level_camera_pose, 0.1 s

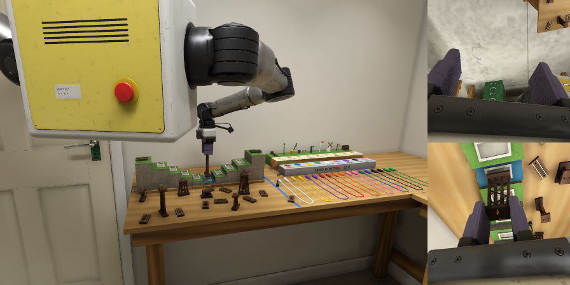R -28 295 1065, -1 100 -1, 23 0 -97, 29. L -555 -158 906, 0 100 0, 99 0 -16, 94. Base. Camera 444, 0 24 97, 100 0 0
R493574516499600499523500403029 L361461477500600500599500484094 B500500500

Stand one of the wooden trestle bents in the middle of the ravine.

R493575516499600499523500403001
